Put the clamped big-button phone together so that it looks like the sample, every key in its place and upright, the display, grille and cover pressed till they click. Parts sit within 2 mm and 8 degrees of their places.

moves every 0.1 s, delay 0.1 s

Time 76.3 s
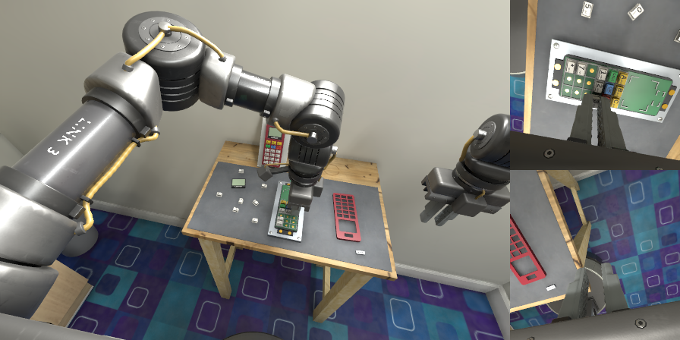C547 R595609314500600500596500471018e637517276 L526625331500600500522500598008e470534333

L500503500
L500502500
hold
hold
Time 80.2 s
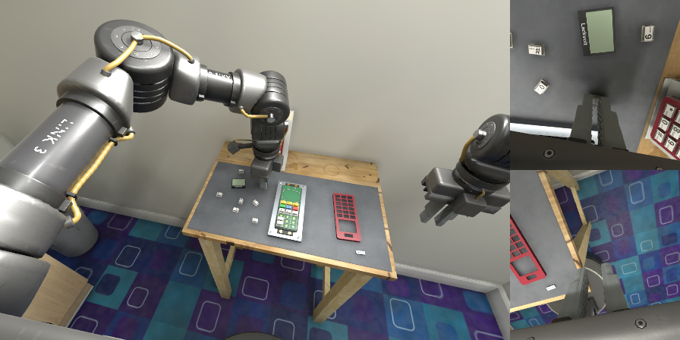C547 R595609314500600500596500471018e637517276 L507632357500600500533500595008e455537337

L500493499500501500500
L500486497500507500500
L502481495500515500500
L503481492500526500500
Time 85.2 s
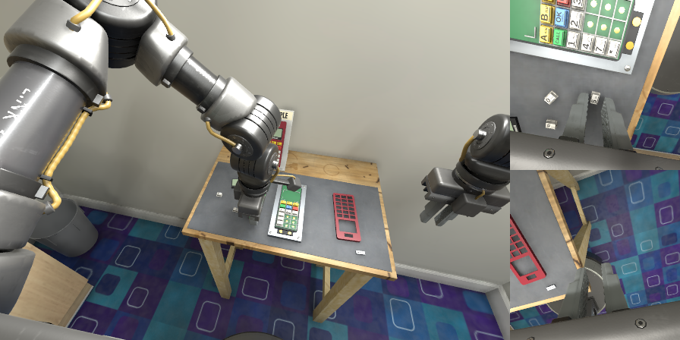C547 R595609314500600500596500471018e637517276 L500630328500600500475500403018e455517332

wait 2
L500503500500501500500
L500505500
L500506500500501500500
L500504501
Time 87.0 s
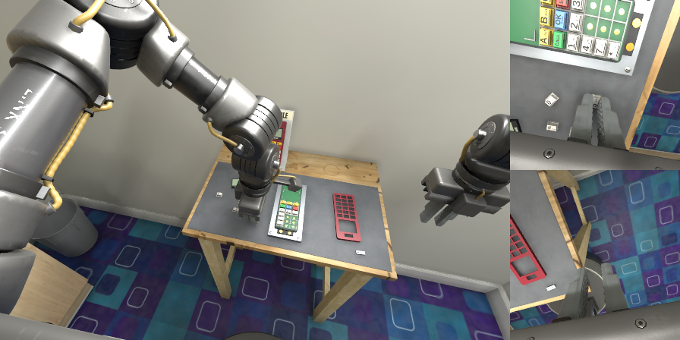C547 R595609314500600500596500471018e637517276 L503627328500600500474500404008e457515330

L540488500500497500500
L539496500
L532499500500498500500
L520503500
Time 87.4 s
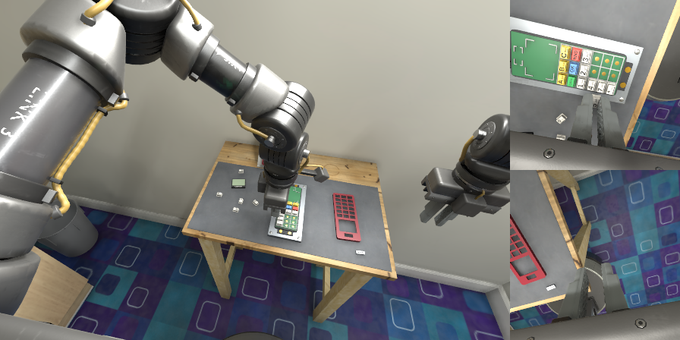C547 R595609314500600500596500471018e637517276 L517623328500600500477500403008e468515327

L512505500
L505506500
L501507501
L500506501
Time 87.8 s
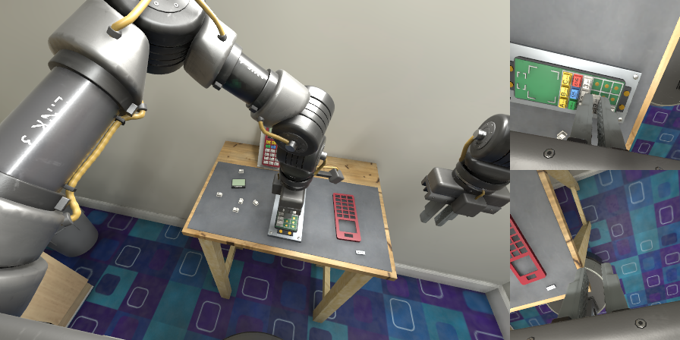C547 R595609314500600500596500471018e637517276 L521625328500600500478500403008e471517327

L500504500
hold
L500501499
hold
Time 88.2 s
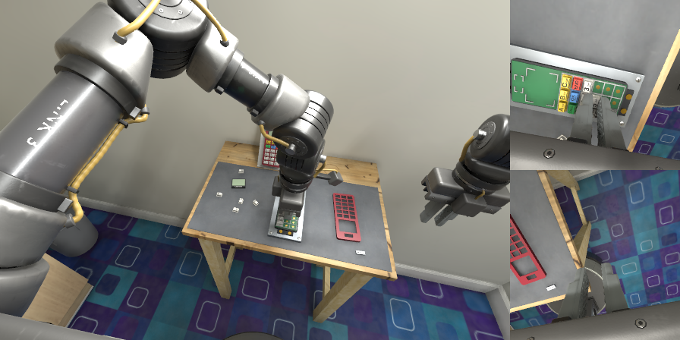C547 R595609314500600500596500471018e637517276 L522626328500600500478500403008e472518327

hold
hold
L499500500
hold
hold
L500500500500500500510
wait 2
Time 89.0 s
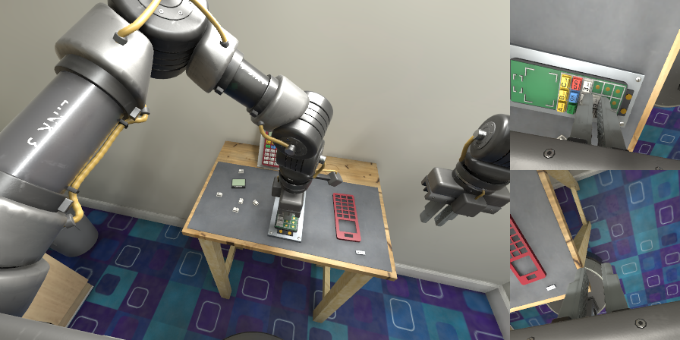C547 R595609314500600500596500471018e637517276 L521627328500600500478500403008e472519327

hold
L499499500
L499496500
L499493501
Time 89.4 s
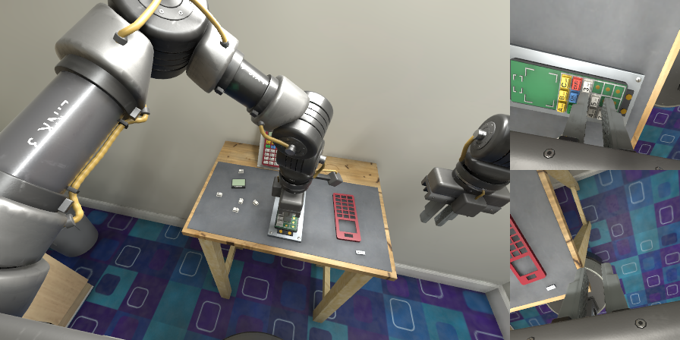C547 R595609314500600500596500471018e637517276 L521626328500600500478500403018e471518327

L495490507500499500500
L490488515500498500500
L481491526500497500500
L474496534500496500500
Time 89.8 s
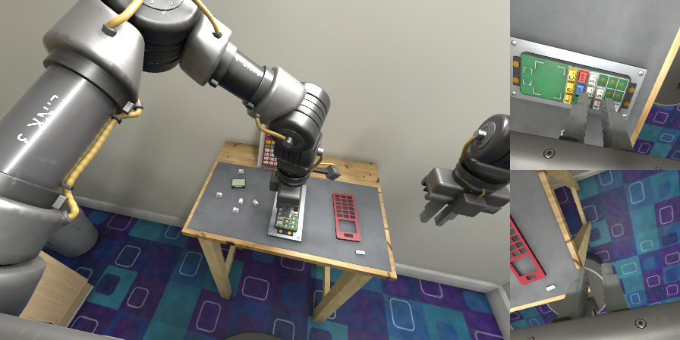C547 R595609314500600500596500471018e637517276 L519623331500600500479500402018e469516328

L469500542500495500500
L466500547500494500500e469509512
L465500548500494500500e468512512
L465502547500494500500e470517512
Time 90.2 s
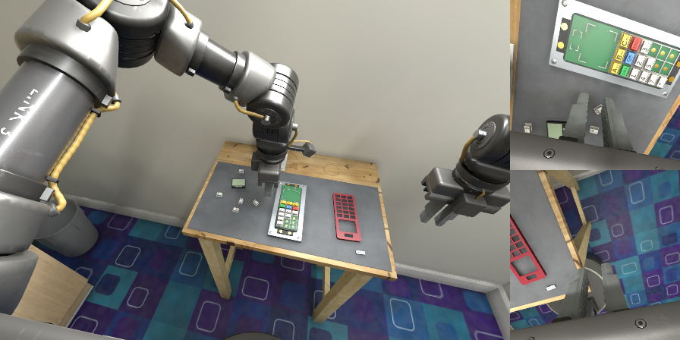C547 R595609314500600500596500471018e637517276 L506622350500600500487500401018e455518332

L468508544500495500500e476521511
L471515538500496500500e481527511
L477518530501497500500e488524508
L483516523501497500500e494520506
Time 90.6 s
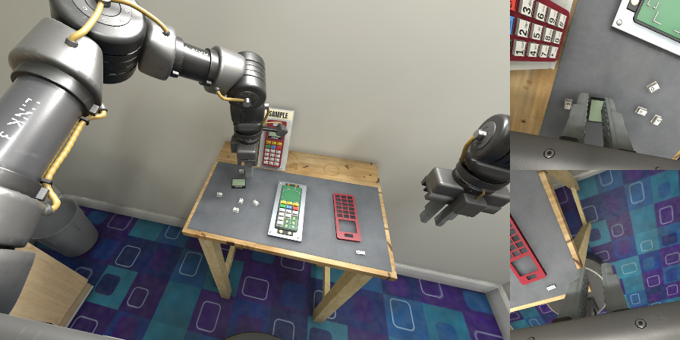C547 R595609314500600500596500471018e637517276 L494626366500600499493499400018e447528337

L490510515e497512503
L493505509e498507502
Le499505501
L499500502500499500500
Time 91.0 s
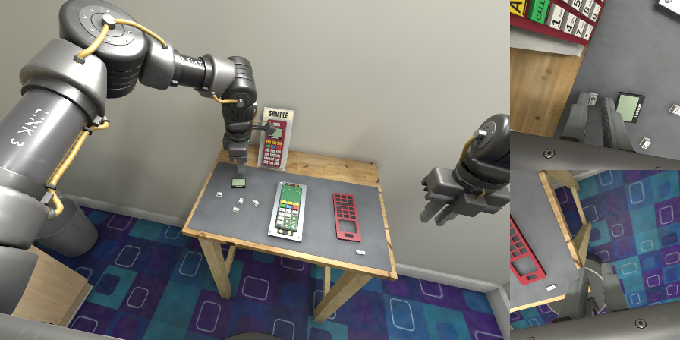C547 R595609314500600500596500471018e637517276 L490630372500600500495500400018e446531337

hold
hold
hold
L500502500
L500505500
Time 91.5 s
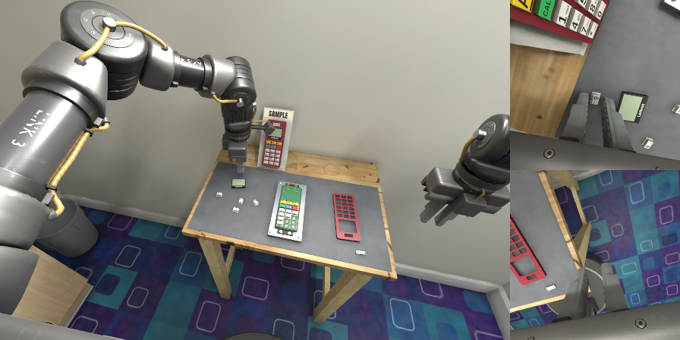C547 R595609314500600500596500471018e637517276 L489630372500600500496500400018e446532338

L500506500
L500504500
L500502500
L500501499500500500491
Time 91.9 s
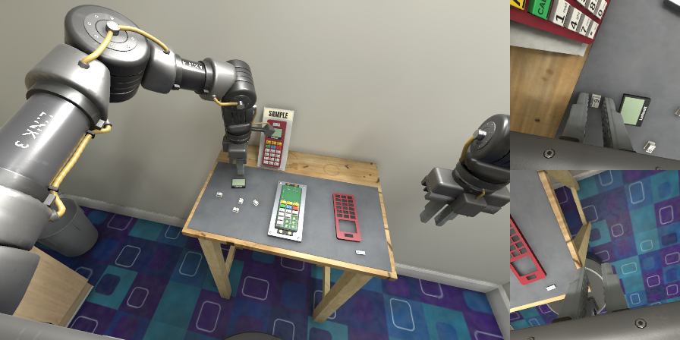C547 R595609314500600500596500471018e637517276 L489632372500600500496500400018e446533338

hold
hold
hold
L499499500500500500497
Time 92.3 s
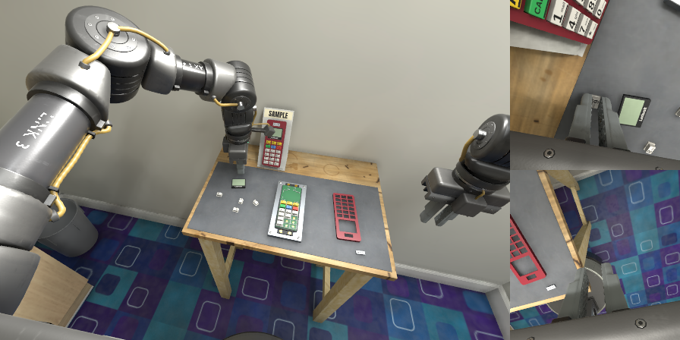C547 R595609314500600500596500471018e637517276 L490632372500600500496500400009e446533338

L499497500
L500492500
L503486497500494500500
L506481492500485500500
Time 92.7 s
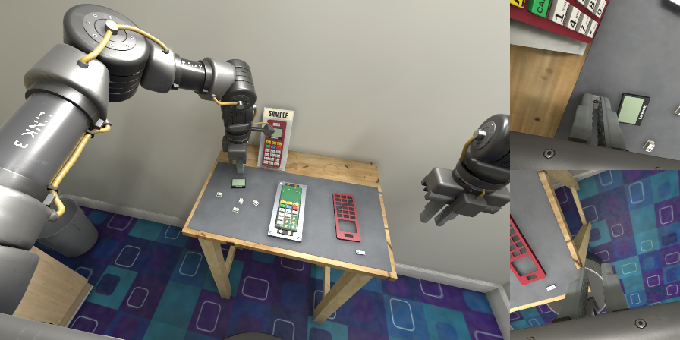C547 R595609314500600500596500471018e637517276 L490630372500600500496500400008e445531337

L511481486500474500500
L515485481500465501500
L518492477500457501500
L521497475500452500500
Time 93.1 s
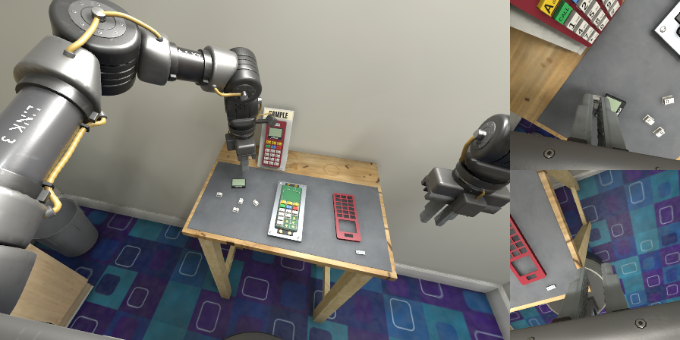C547 R595609314500600500596500471018e637517276 L493624367500600500528500404008e445529337

L521500474500450500500
L521500474500450500500e512502499
L521500473500450500500e515499498
L522499473500449500500e516496497
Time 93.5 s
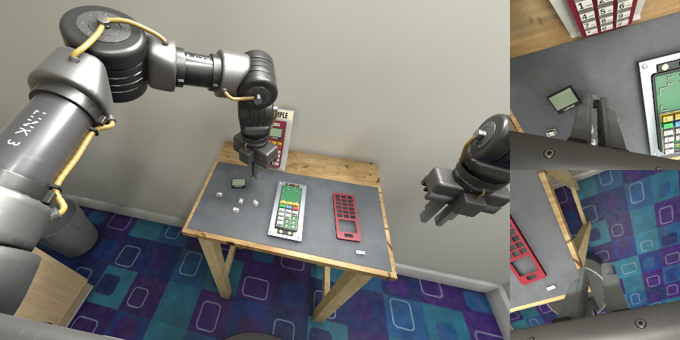C547 R595609314500600500596500471018e637517276 L502623357500600500582500442008e448532337

L521500473499449500500e515501498
L521500474499450500500e517496496
L521501474500450500500e519499496
L521500474500450500500e520497495
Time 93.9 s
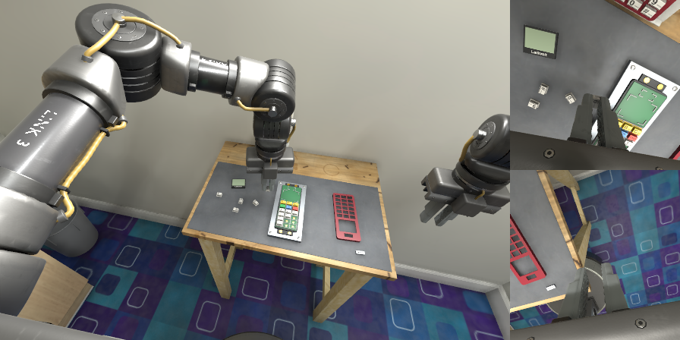C547 R595609314500600500596500471018e637517276 L510623346500600500600500509008e454531336

L521499474500449500500e518501496
L521499474500450500500e519499495
L519500476500455500500e520499494
L517500479499460500500e517501495
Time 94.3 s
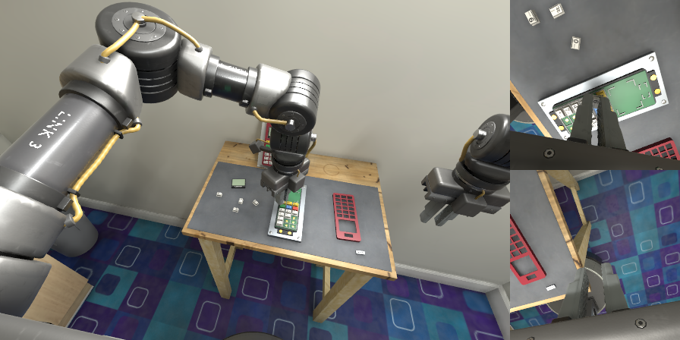C547 R595609314500600500596500471018e637517276 L519623336500600500571500570008e462531334

L513502483499467500500e512505497
L510504488500475500500e510502497
L506504492500484500500e508499497
L504502495500490500500e506496497
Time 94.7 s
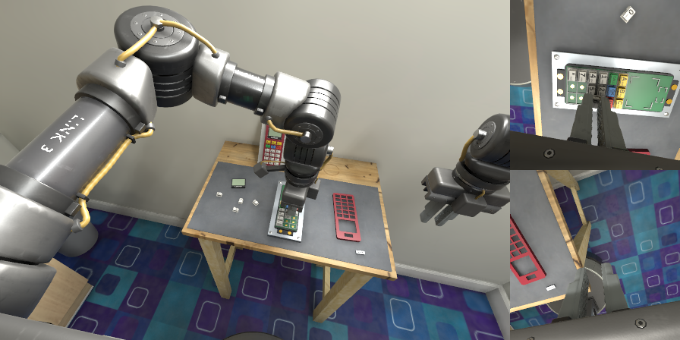C547 R595609314500600500596500471018e637517276 L525624329500600500528500596008e469531332

L502503497500495500500
L501505499
L500506500
L499504501
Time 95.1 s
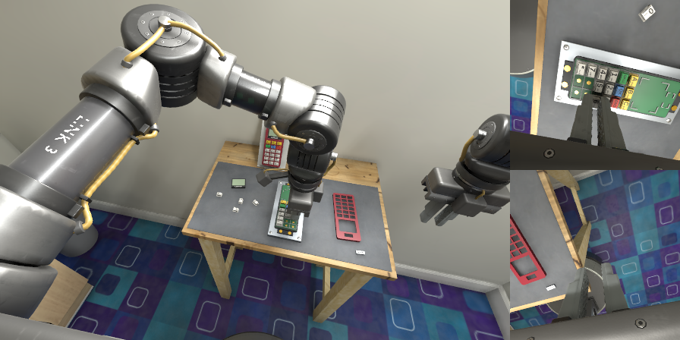C547 R595609314500600500596500471018e637517276 L526625328500600500522500598008e470532332

L499502500
hold
hold
L500500500
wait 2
L500500500500500500510
hold
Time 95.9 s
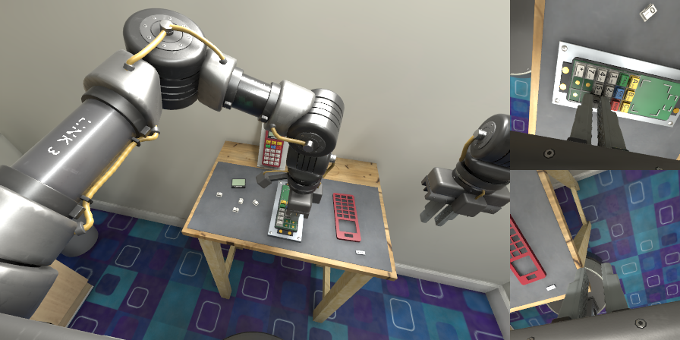C547 R595609314500600500596500471018e637517276 L526626328500600500522500597008e470532332

hold
hold
hold
L500497500
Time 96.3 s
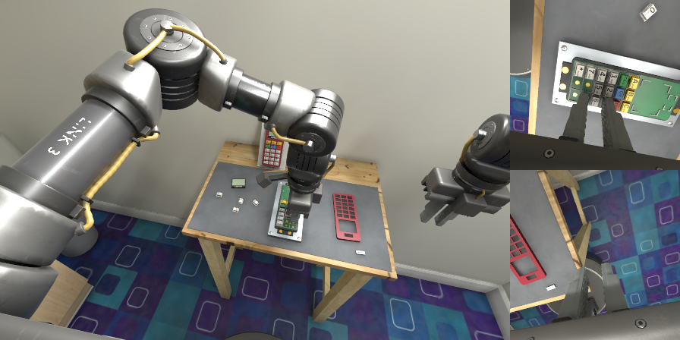C547 R595609314500600500596500471018e637517276 L526626328500600500522500597018e470532332

L498494500
L492489503
L483488507500499500500
L471491513
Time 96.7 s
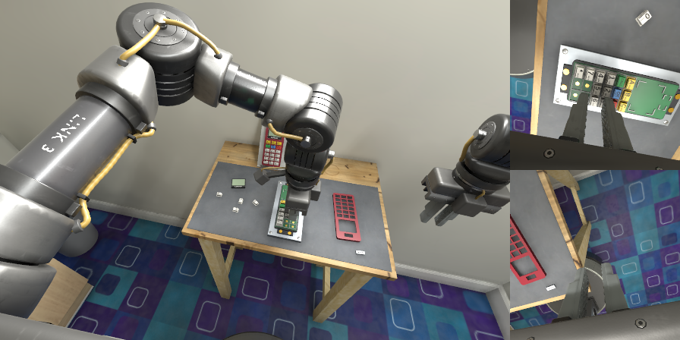C547 R595609314500600500596500471018e637517276 L522623329500600500522500598018e466530333

L460496517500499500500
L450499521500499500500e453494509
L445500523500498500500
L443500524
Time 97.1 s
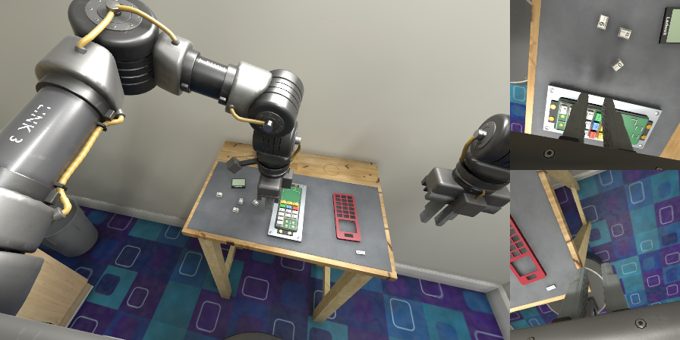C547 R595609314500600500596500471018e637517276 L504622337500600500520500598018e448528336

L444501523500499500500
L448508522500499500500
L455515519e462508500
L465518515500499501500e473509500
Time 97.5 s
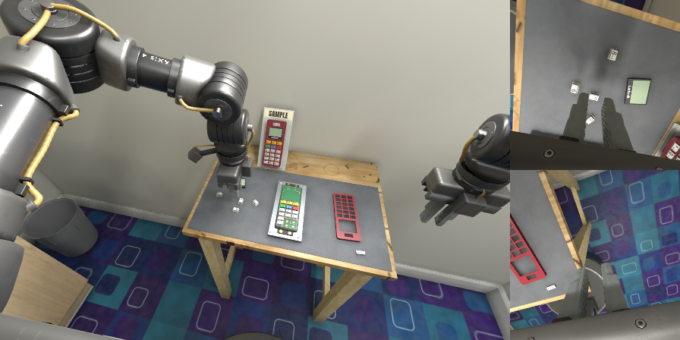C547 R595609314500600500596500471018e638517276 L484625346501600500519500598018e429530337

L473515511500499501500e480507499
L482510508
L489505505
L495502502
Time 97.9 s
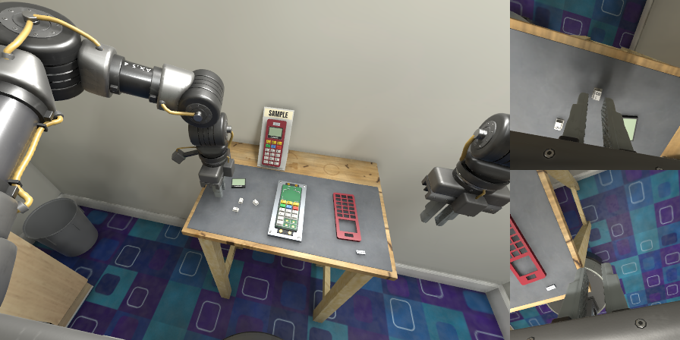C547 R595608314500600500596500471018e637517275 L476629349500600500518500598018e423531337

hold
hold
hold
L500502500500501500500
L500505500
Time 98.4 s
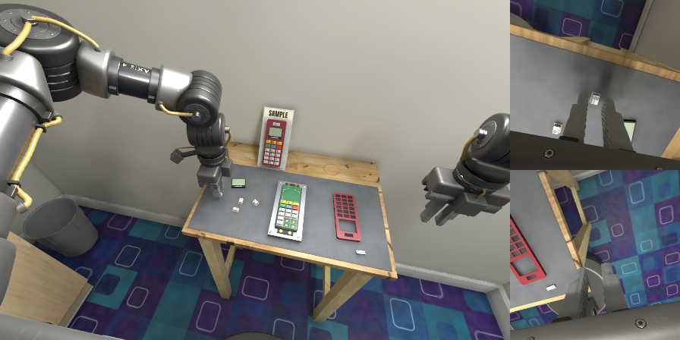C547 R595608314500600500596500471018e637517276 L475629349500600500518500598018e422532337

L500506500500501500500
L500504500
L500502500
L500501499500500500491
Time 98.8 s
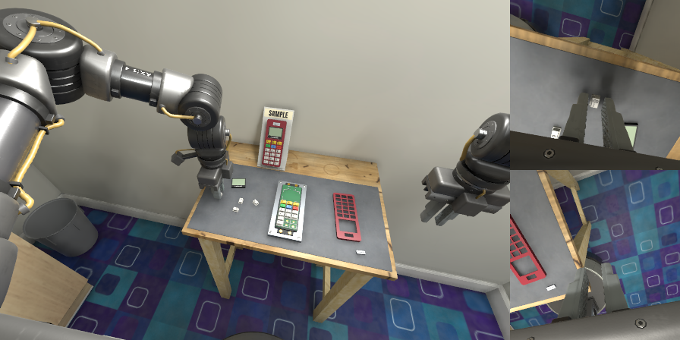C547 R595608314500600500596500471018e637517275 L475631349500600500519500598018e422533337

hold
hold
hold
L500499500500500500497
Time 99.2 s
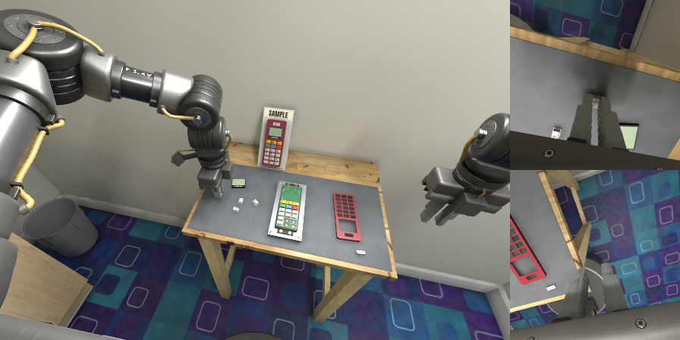C547 R595608314500600500596500471018e637517276 L475632349500600500519500598009e422533337

L500497500
L502492500
L509485495
L519480490
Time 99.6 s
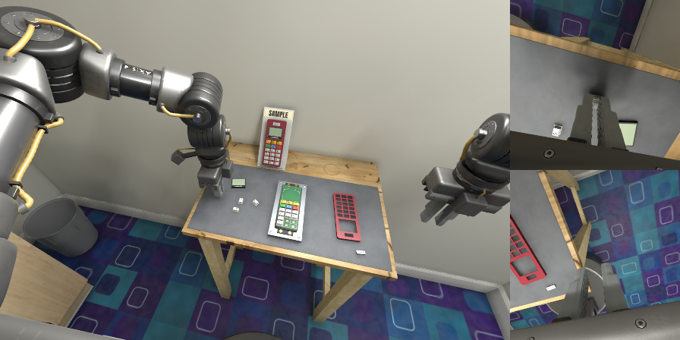C547 R595608314500600500596500471018e637517275 L475630349500600500519500598008e423532337

L534481482500501500500
L547486476
L558492470500501500500e553495501
L563497468500501500500e560497498
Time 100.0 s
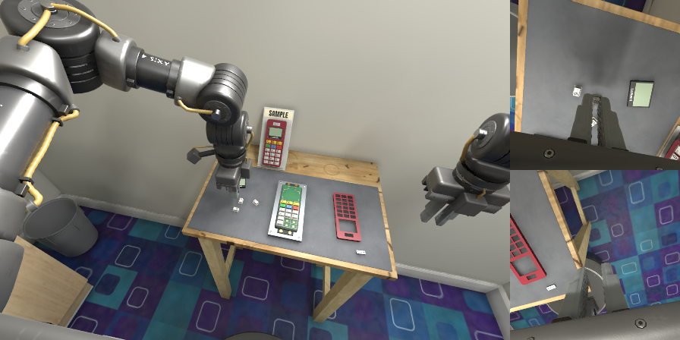C547 R595608314500600500596500471018e637517276 L493623340500600500520500598008e438528337

L560499469e559500495
L552501472500501500500e552503493
L541501478e540503493
L531503483500501499500e531504493
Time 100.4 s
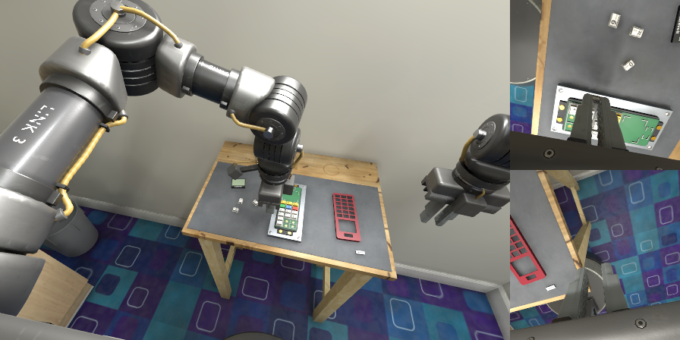C547 R595609314500600500596500471018e637517276 L514623329499600500521500598008e459529335

L521503489
L513503493
L506504497
L502506499
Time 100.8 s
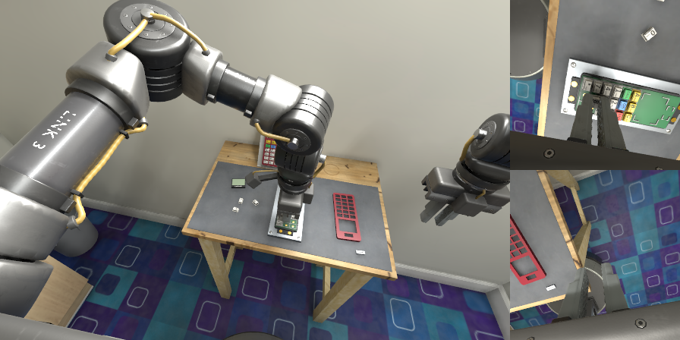C547 R595608314500600500596500471018e637517276 L520624325500600500522500598008e465530333

L500506500
hold
L500502500
hold
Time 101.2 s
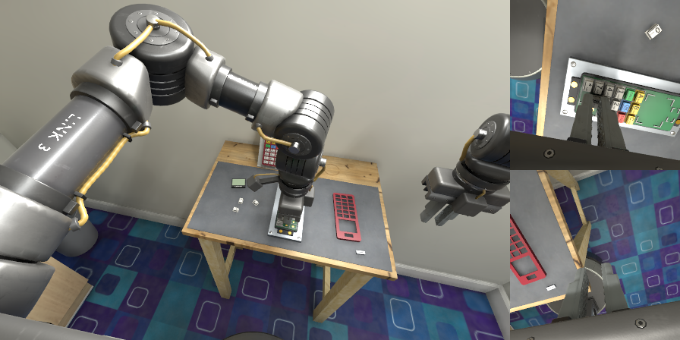C547 R595608314500600500596500471018e637517276 L521626325500600500522500598008e466531333

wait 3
L499500500
hold
hold
L500500500500500500510
hold
hold
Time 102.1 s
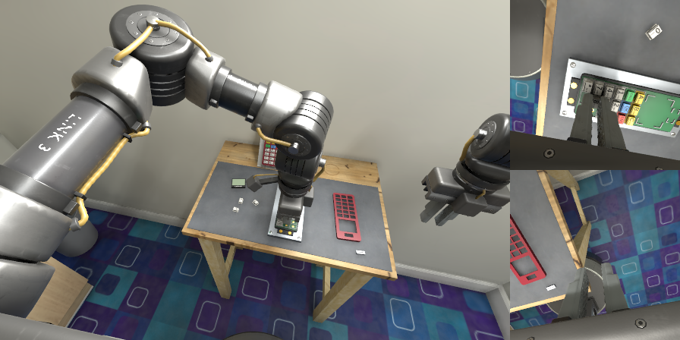C547 R595608314500600500596500471018e637517276 L521626325500600500522500598013e466532333

hold
hold
L499497500
L498493500
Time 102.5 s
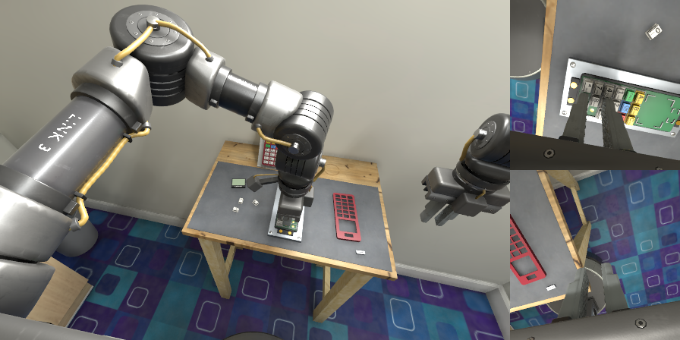C547 R595608314500600500596500471018e637517276 L521626325500600500522500598018e466532333

L491489503
L480488506500501500500
L465491512
L453497516499502500500
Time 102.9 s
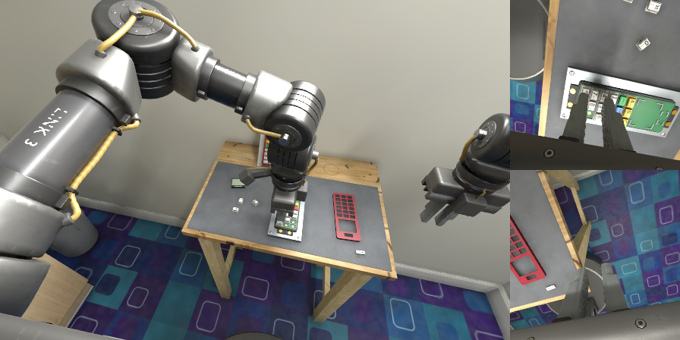C547 R595608314500600500596500471018e637517276 L513622328500600500523500597018e457528335

L448504517e452498507
L449509516500502500500
L457514513
L467518510
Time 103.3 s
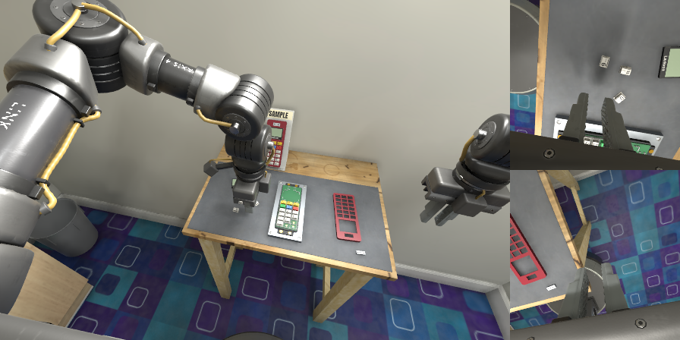C547 R595609314500600500596500471018e637517276 L494625334501600500525500597018e438529337

L479515507
L487509504
L494504502
hold
